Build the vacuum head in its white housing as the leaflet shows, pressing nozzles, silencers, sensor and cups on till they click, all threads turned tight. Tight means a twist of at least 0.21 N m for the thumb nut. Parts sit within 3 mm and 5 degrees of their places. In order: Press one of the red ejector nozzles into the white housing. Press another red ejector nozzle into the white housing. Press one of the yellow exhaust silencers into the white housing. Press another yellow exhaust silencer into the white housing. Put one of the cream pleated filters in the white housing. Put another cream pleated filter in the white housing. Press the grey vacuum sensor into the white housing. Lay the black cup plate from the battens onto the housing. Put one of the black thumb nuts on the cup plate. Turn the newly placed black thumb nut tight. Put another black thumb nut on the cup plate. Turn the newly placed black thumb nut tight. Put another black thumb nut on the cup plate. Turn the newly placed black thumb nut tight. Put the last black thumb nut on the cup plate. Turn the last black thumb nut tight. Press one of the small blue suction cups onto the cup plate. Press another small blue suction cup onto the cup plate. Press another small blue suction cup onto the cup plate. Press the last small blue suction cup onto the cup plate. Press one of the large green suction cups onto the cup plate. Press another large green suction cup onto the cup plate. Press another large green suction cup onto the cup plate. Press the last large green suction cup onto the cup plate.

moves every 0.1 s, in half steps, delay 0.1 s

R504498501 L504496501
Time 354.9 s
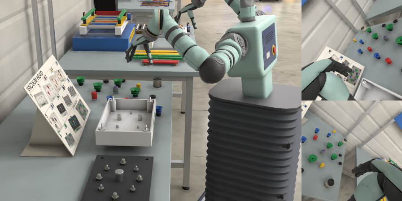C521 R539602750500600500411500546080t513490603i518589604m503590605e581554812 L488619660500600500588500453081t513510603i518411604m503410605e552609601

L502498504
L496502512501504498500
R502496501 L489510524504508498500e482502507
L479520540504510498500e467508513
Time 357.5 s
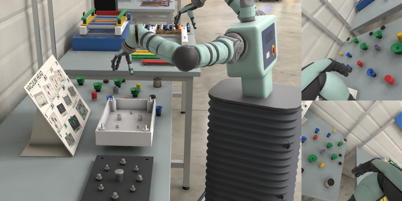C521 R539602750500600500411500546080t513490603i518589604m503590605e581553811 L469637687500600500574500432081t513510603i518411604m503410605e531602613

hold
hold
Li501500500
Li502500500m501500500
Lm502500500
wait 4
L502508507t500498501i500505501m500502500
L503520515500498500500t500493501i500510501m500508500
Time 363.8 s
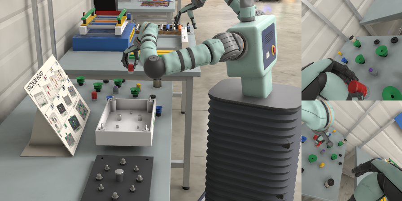C521 R539602750500600500411500546080t513490603i518589604m503590605e581553811 L475646732500600500594500465019t513477604i520446605m505445605e503622652

Lt501487497i499506498m500506498 B500500502
Lt501490497i499505498m500505498 B501500507
Lt500493498i499503499m500504499 B503499515
Lt500495499m500503499 B505499523
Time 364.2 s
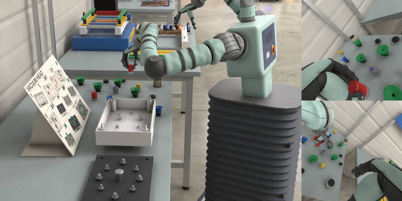C521 R538602749500600500410500544080t513490603i518589604m503590605e578553811 L474646729500600500595500467020t513478604i520445605m505445605e505622649

Lt500494499 B507499530
Lt501491498i499504499m500505498 B508498537
Lt501489497 B509498544
B511498551
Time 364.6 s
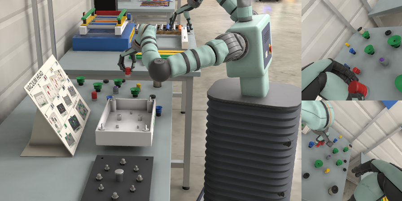C521 R532602742500600500406500534080t513490603i518589604m503590605e566553808 L471646715500600500598500478020t513478604i520445605m505445605e510622639

Lt501490498i499505499 B512498557
Lt501490498 B513498563
Lt501489497 B515498568
Lt501490497 B516498572
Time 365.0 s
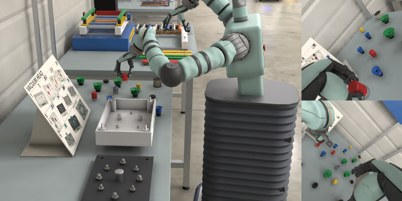C521 R524602729500600500401500516080t513490603i518589604m503590605e545553799 L470646690500600500600500497020t513477604i520445605m506445605e522622624

Lt500492498i500504499m500504499 B516498575
B516497577
B517497580
Lt500493499i499504499 B517497582
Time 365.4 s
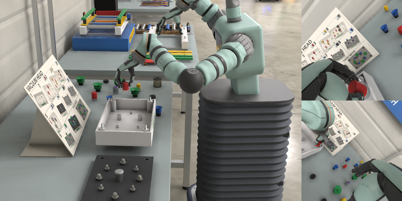C521 R519602710500600500400500492080t513490603i518589604m503590605e522553784 L474646660500600500598500521020t513477604i520445605m506445606e542622608

B517498582
Lt501494499i499503499 B518498582
Lt501495499m500503499 B518497581
Lt500496499i500502499m500502499 B517497580
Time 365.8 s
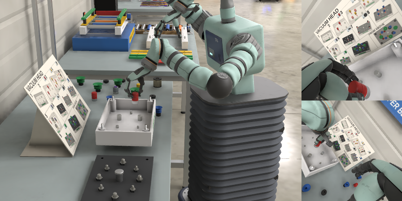C521 R517602689500600500406500467080t513490603i518589604m503590605e502553762 L487646630500600500590500544020t513478605i520445605m506445606e565622596

Lt500497499i500501500 B516498577
B515498573
Lt500493499i499503500m500503499 B515497569
Lt501489497i499505498m500505498 B514497565
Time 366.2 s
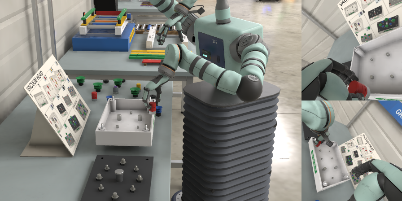C521 R521602671500600500415500447080t513490603i518589604m503590605e489553738 L505646606500600500577500564021t513478604i520445605m506445605e589622591

B513498561
L499496504t500491498i499504499 B512498555
Lt500490498i499505499 B510498548
Lt501486496i499507498m499507497 B509499542
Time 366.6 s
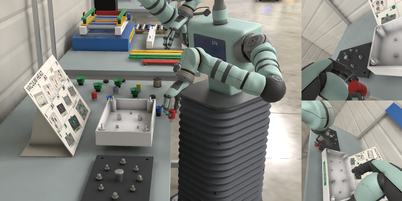C521 R526602658500600500426500433080t513490603i518589604m503590605e484553719 L521646592500600500565500576020t513478604i520445605m506445605e606622591

Lt501487496 B507499535
Lt501489497i499505498m500505498 B505499527
Lt501490498i499505499 B504499519
B503499512
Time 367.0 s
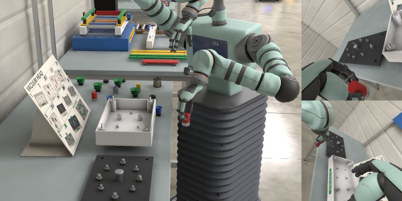C521 R530602652500600500432500427080t513490603i518589604m503590605e482553709 L531646586500600500558500581019t513477604i520446605m505445605e615622592

Lt501487496i499506498m500506498
Lt501488497
Lt501490498i499504499m500504499
Lt500491498
